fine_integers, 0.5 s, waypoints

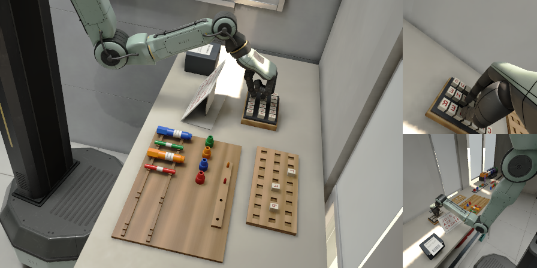R 641 200 64, 9 1 -100, 99 13 9, 1, tips 19 42 148, 21 72 151, 8 53 89, -13 48 79. Base. Camera 767 -869 805, -20 72 -67, 93 36 11
64063,20039,6366,20307,23188,1047,141,1934,4181,14780,2104,7215,15074,779,5251,8943,-1321,4827,7937,0,0,0

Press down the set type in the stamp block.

64392,18743,7133,20379,23274,764,331,1931,4016,14881,2137,7181,14991,777,5245,8976,-1319,4829,7940,5,-1,4
